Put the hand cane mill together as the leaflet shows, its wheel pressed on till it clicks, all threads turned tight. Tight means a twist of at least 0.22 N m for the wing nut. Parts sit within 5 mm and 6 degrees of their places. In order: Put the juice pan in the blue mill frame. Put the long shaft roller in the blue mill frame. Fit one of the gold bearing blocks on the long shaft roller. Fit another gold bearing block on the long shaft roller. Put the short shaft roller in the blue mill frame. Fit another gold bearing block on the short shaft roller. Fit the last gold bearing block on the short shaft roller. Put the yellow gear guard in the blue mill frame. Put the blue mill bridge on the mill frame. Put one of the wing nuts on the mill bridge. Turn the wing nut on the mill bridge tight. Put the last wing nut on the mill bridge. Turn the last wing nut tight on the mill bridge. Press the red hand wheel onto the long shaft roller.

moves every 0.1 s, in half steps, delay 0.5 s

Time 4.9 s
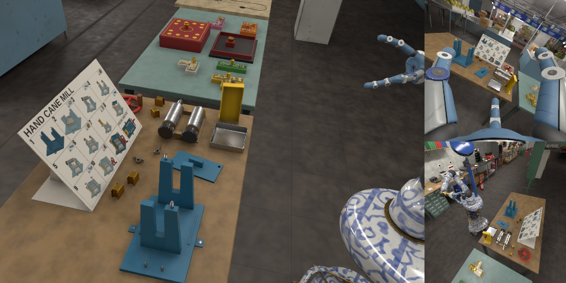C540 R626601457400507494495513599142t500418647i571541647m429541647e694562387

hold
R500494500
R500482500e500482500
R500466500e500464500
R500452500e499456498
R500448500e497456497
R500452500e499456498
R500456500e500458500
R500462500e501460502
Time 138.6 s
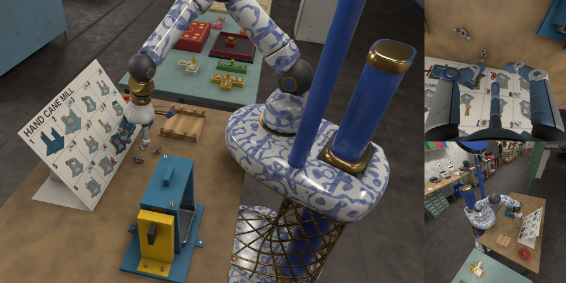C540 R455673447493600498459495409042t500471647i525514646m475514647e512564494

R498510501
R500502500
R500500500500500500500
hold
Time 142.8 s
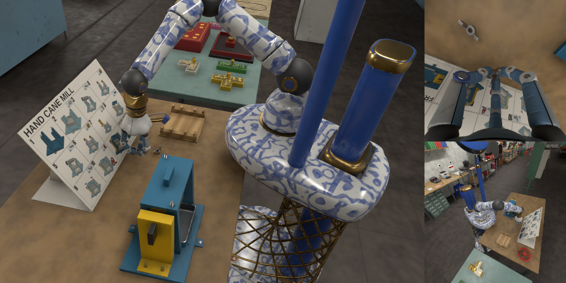C540 R455682448496600498480498402013t500486647i511507645m487508646e504576498

R533398434496466538500
R533402431503462524500e578462486
R532410427509458511500e526496527
R531426417511458491500
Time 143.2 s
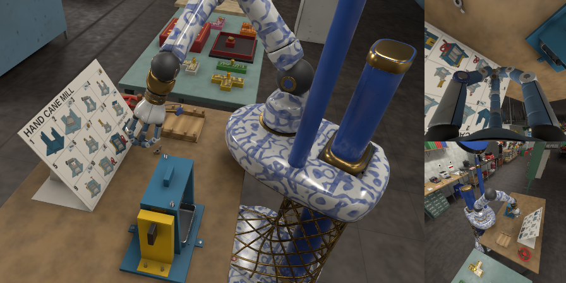C540 R460661435467594488503488401012t500486647i511507645m487508646e520556494

R535446406512460474500i492493495m512486490
R541474395511462467500
R546500388510464465500
R544516393511468470500
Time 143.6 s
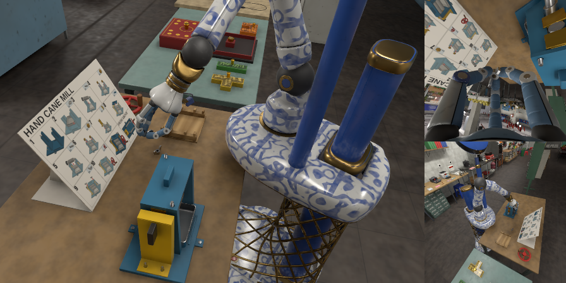C540 R468640420451584477532492406012t500486647i511507645m487508646e542541485

R541524401510472475500i493493496
R539524413507478483500
R534522426503484492500e462536438
R525520444500488497500
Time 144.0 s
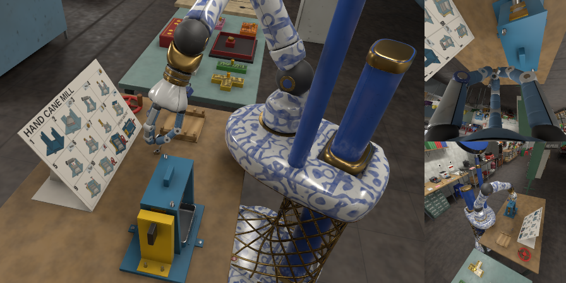C540 R477631399473592473556493418012t500485647i511507645m487508646e528548489

R519520457499492498500
R510518478498496501500
R503516492t499515492i494493496m511485491
R500508500
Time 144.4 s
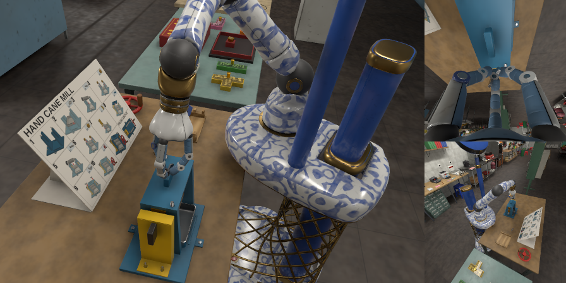C540 R486635379493597477570488429012t500485647i511507645m487508646e512559473

hold
hold
hold
hold
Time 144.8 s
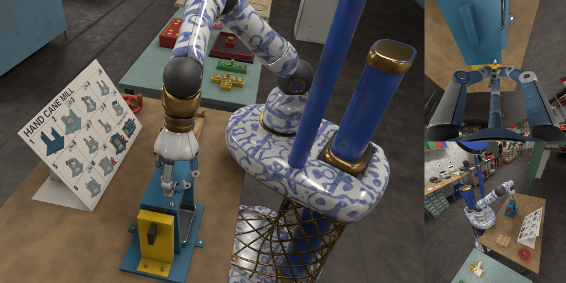C540 R489640371494597477573488433012t500485647i511507645m487508646e508563465

R504508502505500503500
R507518505508500506500
R504522505507500505500
R503520503i495493496
R501516502
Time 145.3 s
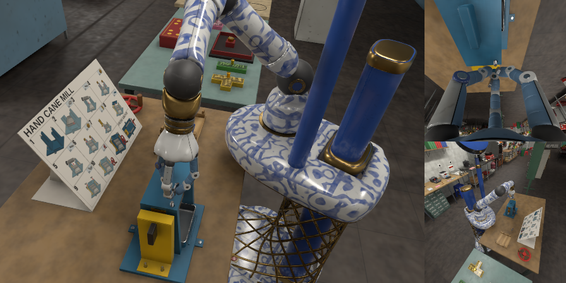C540 R489640371494597476573488433012t500485647i511507645m487507646e508563465

R500512500
R499506498t499516492i496493497
R499502496
R499500493
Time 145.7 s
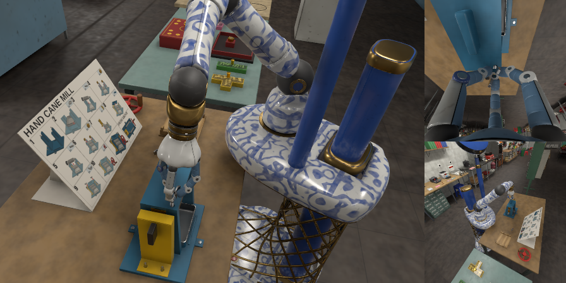C540 R490644372491598480573493432012t500485647i511507645m487507646e508563463

R499500493503500500500
R499500493513500497500
R499500496523500493500
R499504496528500492500t499516491
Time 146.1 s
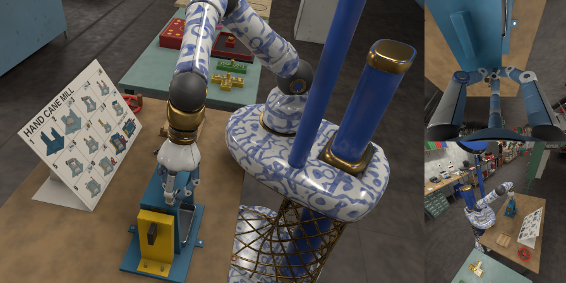C540 R490646372491598480573493432012t500485647i511506645m487507645e508564462

R500504497527500495500
R502506499521500497500
R501506502514500498500
hold
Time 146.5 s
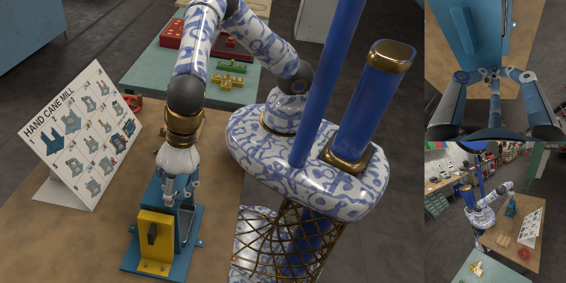C540 R490646370493599487573496432012t500485647i511506645m487507645e507565459

R501502504
R501502504502500499500t499516492i497492498m512486492
Rt499516492
Rt499516491
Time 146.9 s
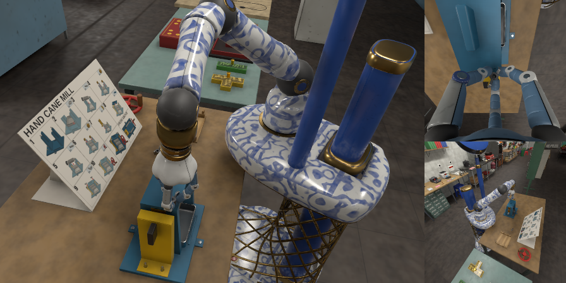C540 R490647370496600504573505432012t500485647i511506645m487507645e507569447

Rt499516492i497492497
R501506502t499516491
R500510500500506500500t499516491
R500508500500528500500t499516492i498492497
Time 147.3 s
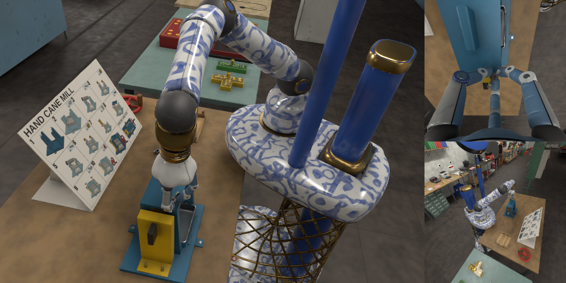C540 R490647370497600505573506432012t500485646i511506645m487507646e507570445

R500506500501552502500t499516492
R500506500501572502500t499516492e505498490
R498506501500586500500t499517491i497494497
R498506501502592499500t499517491
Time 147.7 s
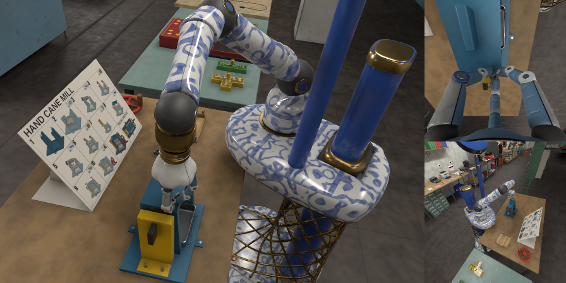C540 R490648370497600506573506432012t500485646i511506646m487507646e507570445

R501506502502592499500t499516491
R501506502500592500500t499516491
R501506502501592502500t499516492
R501506502502582499500t499516492
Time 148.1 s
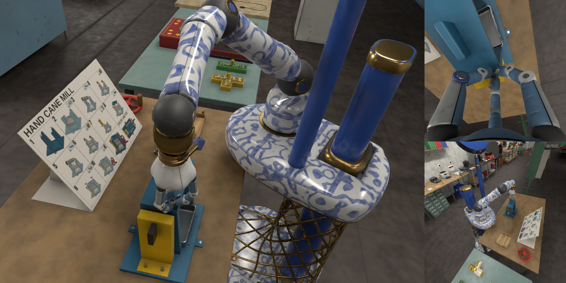C540 R489648369499600506539506408012t500485647i511505645m488508646e508570443

R501506502502566499500
R501506502500540500500
hold
hold
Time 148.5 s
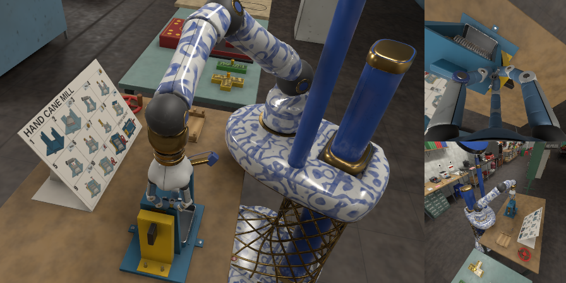C540 R489648369503600505473506404012t500486646i512505645m488508645e510567442

R503504500t499512494i497496498m508488494e493506504
Rt500504498i499499499m503496498
R504502502t500499500i501500500m499500500
R504500502498502501500t500499500i501500500m499500500
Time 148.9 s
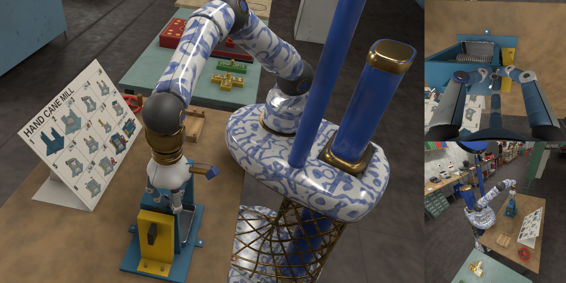C540 R489648369505600504438506422012t500486646i512505645m488509645e513565441

R500492503486502512500t500498500i502500500m498500500
R497484505476500524500t500498500i503501500m498500500
R498478507471500525500t500494500i506503500m495502500
R501480504474500522500t500488499i510507501m488505500
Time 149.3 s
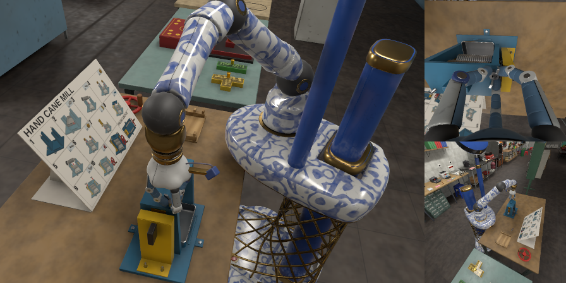C540 R489648369505600504438506422013t500485646i512506645m488509646e512566441

R504482499474500522500t500486500i512508501m485507500
R509484495473500521500t500491500m490504501
R511488485475500519500
R508494472479500518500t500499500i503502500
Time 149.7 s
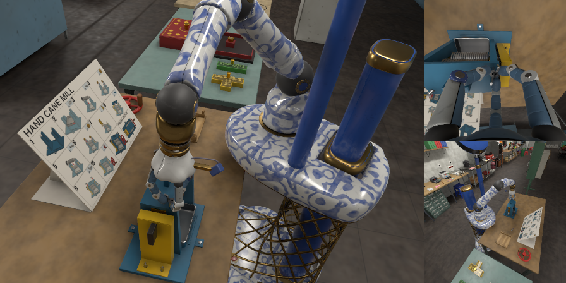C540 R489646369494599492438490423018t500482647i514507645m486511646e516560446

R497498460488500510500
R485500458
R468500467
R457500481t500502500
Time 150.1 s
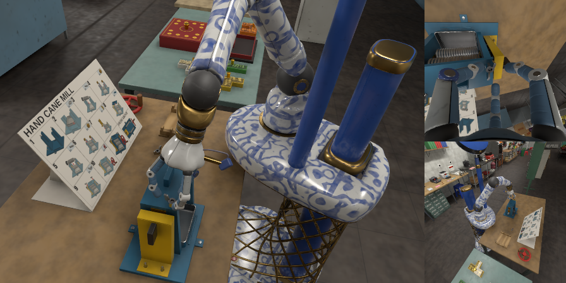C540 R489642368479594473441466427046t500469647i526514646m472516646e525550454

R456500504498500501500
R460500524t500503500
R477500538
R494502545
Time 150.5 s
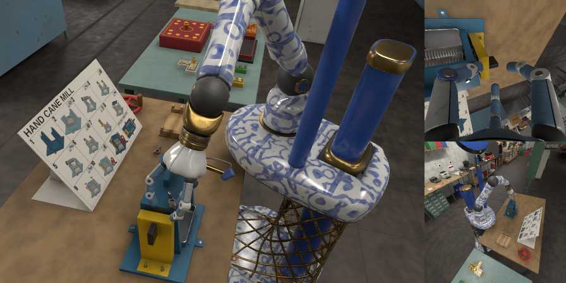C540 R488642360473590466443457430049t500466647i528516646m472516647e527549452

R515502542
R530500532t500497500
R542500511t500495501
R546502492t500494501
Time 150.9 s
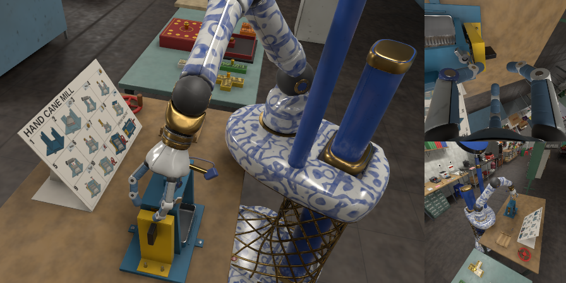C540 R479642362473590466443456430047t500470647i528516646m472516647e523552452

R537502473t500494501e504500483
R523500459t500495501
R499500453t500498500
R482500458
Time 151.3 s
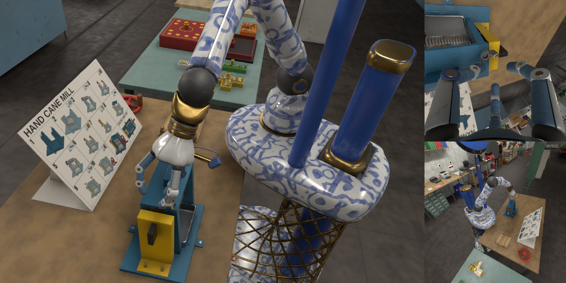C540 R483642369472590466443456430045t500472646i528516646m472516647e527548457

R464500473t500503500
R454500492
R456500517t500505499
R468500533t500505499
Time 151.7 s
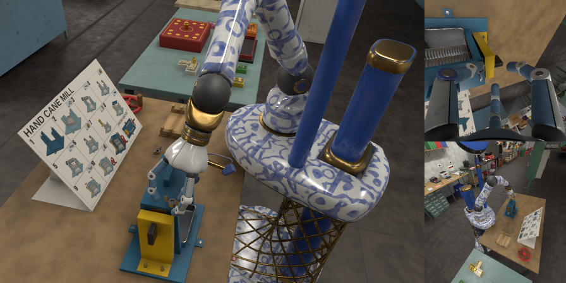C540 R489642364473590466444456430051t500464647i528516646m472516647e529548454

R486500544
R505500546
R526500536
R540502521t500496501
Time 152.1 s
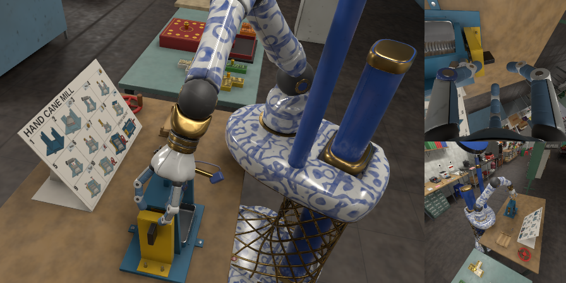C540 R482642359473590466443457430050t500465647i528516646m472516647e523552450

R545502500t500495501
R542500482t500494501
R528500465t500495501
R512500453t500497501
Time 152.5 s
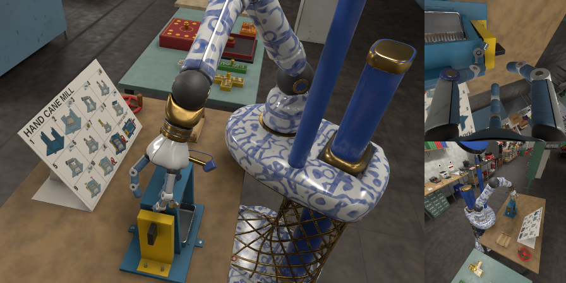C540 R480642368472590466443456430045t500472646i528516646m472516647e524550456

R489500454
R470500465
R457500484t500503499
R454500505t500504499
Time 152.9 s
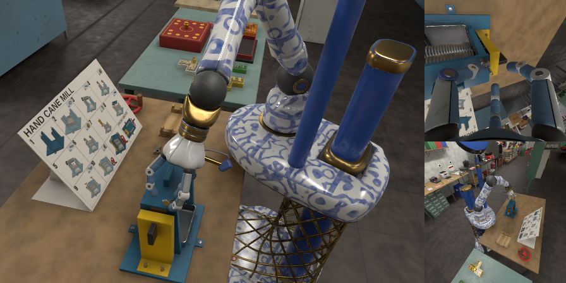C540 R488642367472590466444456430049t500467646i528516646m472516647e529547456

R461500526t500504499
R476500539t500504499e493496532
R498500547
R517502544
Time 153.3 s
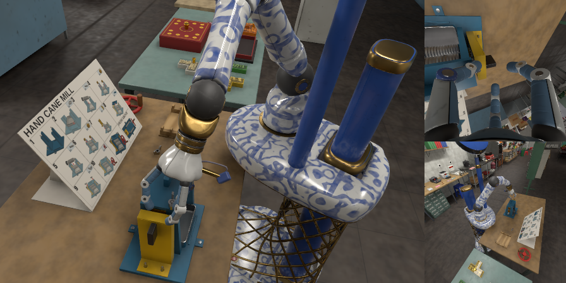C540 R485642359473590466443457430051t500464648i528516646m472516647e526550450

R535500528t500497501
R543500510t500496502
R543502489t500495502
R536502471t500494502
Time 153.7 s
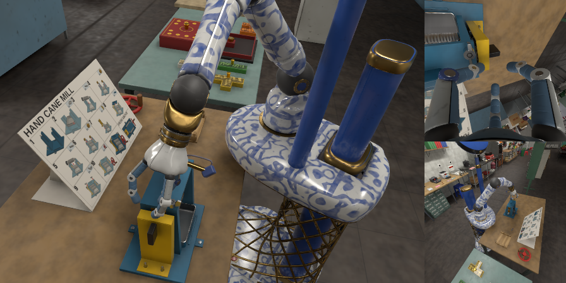C540 R479642364473590466443456430046t500471646i528516646m472516647e522552453

R519500457
R498500452t500498500
R477500462
R462500475t500503499
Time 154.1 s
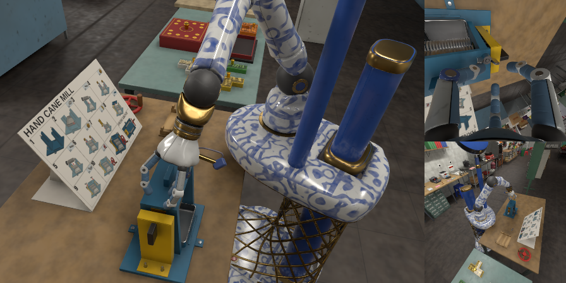C540 R486643369472590466444456430046t500471646i528516646m472516647e528547457

R455500497t500504499
R456500517t500505499
R469500535t500504499
R488500545t500503500
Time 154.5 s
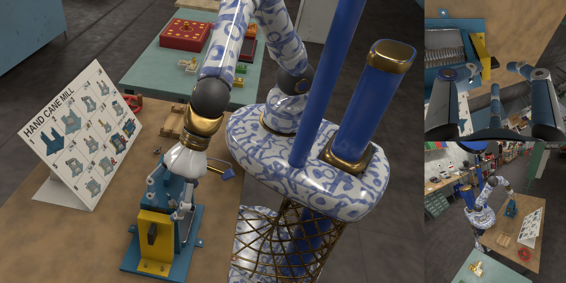C540 R488643361473590466443457430051t500464648i528516646m472516647e527549452

R510500545
R524500537500496500500t500498501
R521498521502480499500t500496501
R511496506503460497500t500494501e463520540
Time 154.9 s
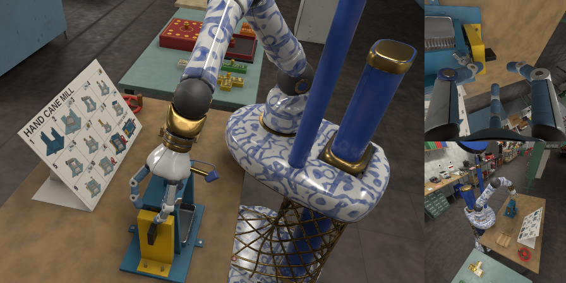C540 R480643361473590466443456430048t500468646i528516646m472516647e522553451

R503496497509438495500t500494501e430548542
R503494495515424493500
R506494492522416494500t500498500
R509500489529416496500t500501500
